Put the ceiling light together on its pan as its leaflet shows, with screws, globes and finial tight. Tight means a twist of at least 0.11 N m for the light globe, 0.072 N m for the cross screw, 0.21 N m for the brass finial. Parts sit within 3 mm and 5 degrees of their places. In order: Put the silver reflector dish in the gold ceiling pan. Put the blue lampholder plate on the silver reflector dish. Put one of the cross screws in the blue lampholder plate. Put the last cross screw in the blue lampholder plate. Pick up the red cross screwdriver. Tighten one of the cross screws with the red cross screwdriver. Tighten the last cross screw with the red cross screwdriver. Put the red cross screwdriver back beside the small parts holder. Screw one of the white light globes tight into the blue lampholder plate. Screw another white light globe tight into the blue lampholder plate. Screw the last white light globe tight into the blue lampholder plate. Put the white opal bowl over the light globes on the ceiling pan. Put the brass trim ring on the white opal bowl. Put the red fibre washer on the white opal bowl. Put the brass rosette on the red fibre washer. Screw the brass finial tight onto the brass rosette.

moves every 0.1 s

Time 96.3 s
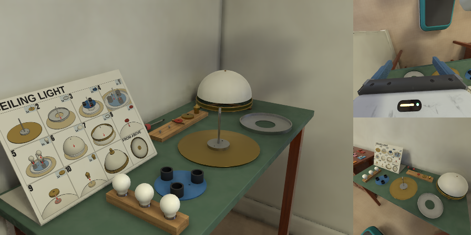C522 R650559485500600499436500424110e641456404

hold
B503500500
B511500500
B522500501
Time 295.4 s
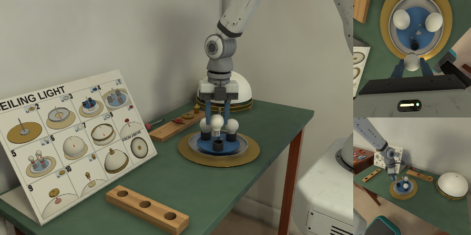C522 R532600477499600499600501508042e571466437

R510514523501486499500
R504512511501494500500
hold
hold
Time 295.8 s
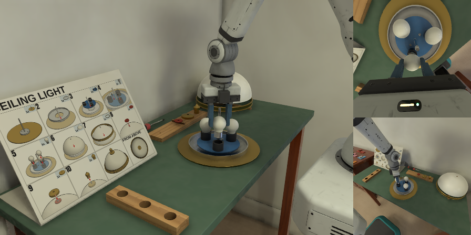C522 R534604481500600500599500516042e571469442

hold
hold
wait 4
R500504499
R500509499
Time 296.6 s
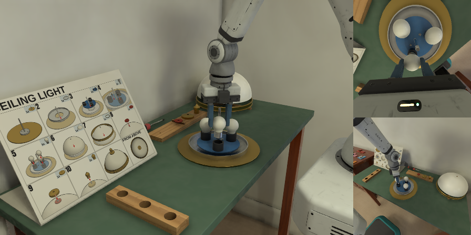C522 R534604481500600500599500516042e570469442

R500511499
R500511499
R500510500
R500508500
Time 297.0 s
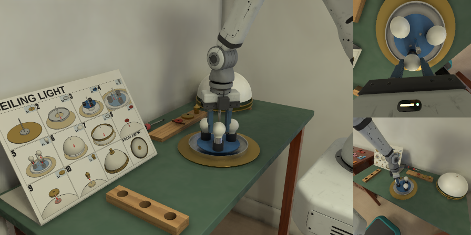C522 R534609481500600500599500516042e568472445

hold
hold
R500501501500522500500
R500501501500545500500
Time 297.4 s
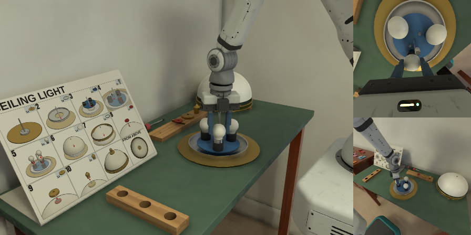C522 R534610480500600500600500504042e567472445

R500501501500554500500
R500501501500554500500
R500501500500555500500
R500501500500555500500
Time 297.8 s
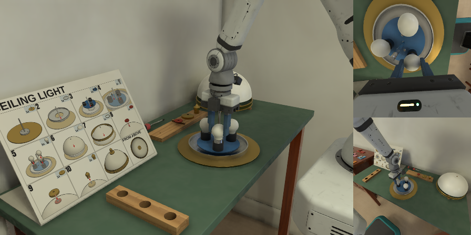C522 R534610480500600500572500431042e567472445

R500501500500555500500
R500501500500555501500
R500501500499555501500
R500501500499555500500
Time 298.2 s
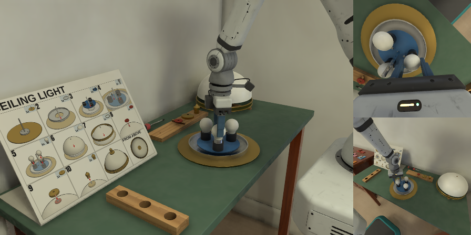C522 R533610481500600500499500400042e567473445

R500501500500554500500
R500501500500554500500
R500501500499555501500
R500501499499555501500
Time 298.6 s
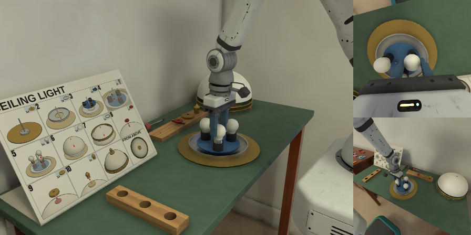C522 R534610481500600500426500432042e567473445

R500501499500554501500
R500501499500554500500
R500501499499555501500
R500501499499555501500
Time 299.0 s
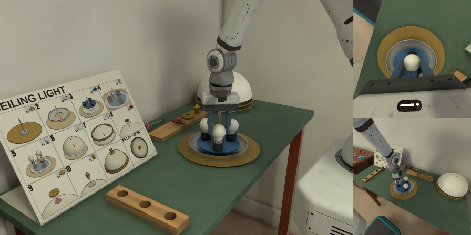C522 R534611481501600501400501496042e567473445

R499501499499554501500
R499501499500554501500
R499501499500555501500
R499501499500555501500
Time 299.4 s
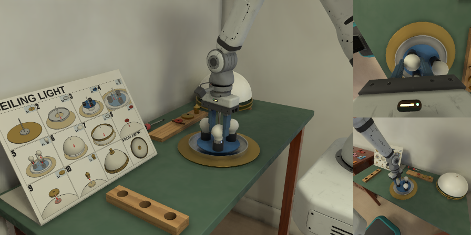C522 R534611481501600500429500570042e567473445

R499501500500554501500
R499501500500554501500
R499501500500555501500
R499501500500551500514
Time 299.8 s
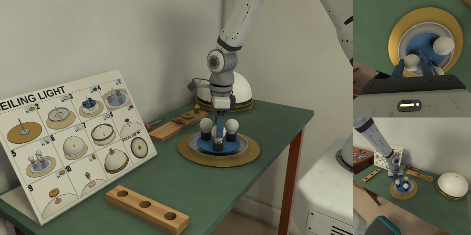C522 R534611481500600500512500599042e567473445

R499500500500532500507
hold
R499500500500502501500
R500500500500496500500
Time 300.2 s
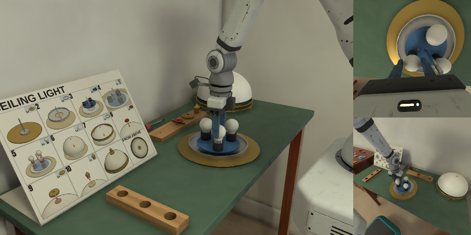C522 R533611481500600500540500592049e567473445

R500500500500476500500
R500500500500455500500
R500500500500446500500
R500500500500444500500
